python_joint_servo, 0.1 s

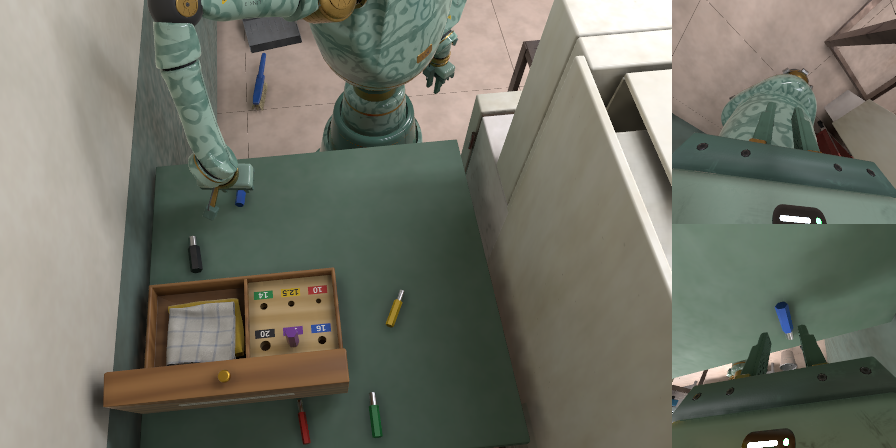R joints 38 122 -95 108 138 -59 -150, 60 -560 934, -21 28 -94, -77 -64 -1, 39. L joints -9 41 -71 86 12 -50 -9, 39 256 566, -1 0 -100, 99 -16 -1, 24. Torso joints 373. Base. Camera 751 -957 2086, -35 36 -87, 74 67 -2
right.servo_j([0.667, 2.131, -1.650, 1.893, 2.409, -1.029, -2.610])
right.gripper.move(0.039)
left.servo_j([-0.152, 0.716, -1.237, 1.501, 0.205, -0.881, -0.158])
left.gripper.move(0.024)
torso.move(0.373)
base.move(0.000, 0.000, 0.000)

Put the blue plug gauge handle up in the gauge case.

right.servo_j([0.664, 2.130, -1.648, 1.892, 2.409, -1.033, -2.606])
